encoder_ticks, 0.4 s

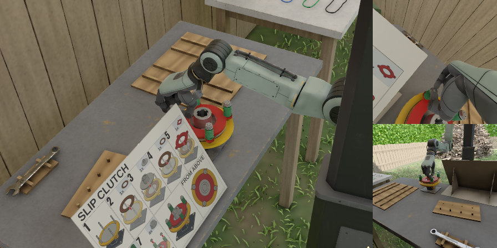R joints -84 10 93 1 -66 -2, 120 571 142, 0 0 -100, 8 100 0, 4, tips 23 39 128, 24 71 130, 8 54 76, -13 51 67. Torso joints 833. Base. Camera -866 82 1149, 66 31 -69, 37 -93 -6
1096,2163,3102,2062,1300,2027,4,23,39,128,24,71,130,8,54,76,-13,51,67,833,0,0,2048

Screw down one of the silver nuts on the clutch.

1009,2171,3088,1813,1236,2448,0,24,52,122,27,57,124,8,54,76,-13,51,67,833,0,0,2048
